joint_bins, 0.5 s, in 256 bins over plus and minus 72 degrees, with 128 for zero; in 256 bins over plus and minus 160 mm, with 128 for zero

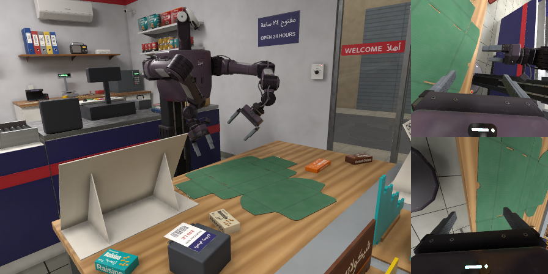R joints 93 12 -135 133 -70 -53 121, 317 -112 80, 50 1 -87, 87 1 50, 110. L joints 83 27 -95 80 -71 39 73, 431 7 180, -49 -52 -70, -78 -11 62, 110. Torso joints 768. Base. Camera 1311 -960 493, -73 63 -25, 66 75 -5

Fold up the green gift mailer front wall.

127 128 127 127 129 127 127 255 147 96 98 111 138 117 118 255 131 128 128 128
